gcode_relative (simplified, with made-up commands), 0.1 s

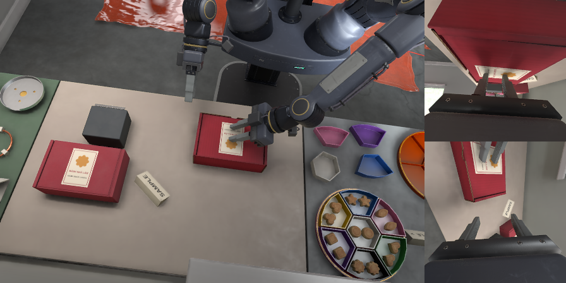R 451 -282 148, 70 4 -71, 71 4 71, 70. L 508 -137 80, 6 -71 -70, 100 6 2, 31. Base. Camera 896 -189 811, -43 -1 -90, -17 98 7

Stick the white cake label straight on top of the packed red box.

T2 G91 G1 X0.2 Y5.9 Z18.5 A0.0 B0.0 C0.0 S29.8
